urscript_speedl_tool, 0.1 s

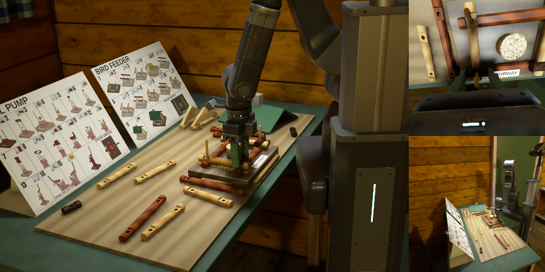R 64 592 1233, 0 100 0, 47 0 88, 49. Base. Camera 669, -2 39 92, 100 6 0

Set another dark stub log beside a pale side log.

speedl(in_tool([-0.006, -0.001, 0.004, 0.00, 0.00, 0.00]), a=5)
rq_move(153)
set_base([0.000, 0.000, 0.00])
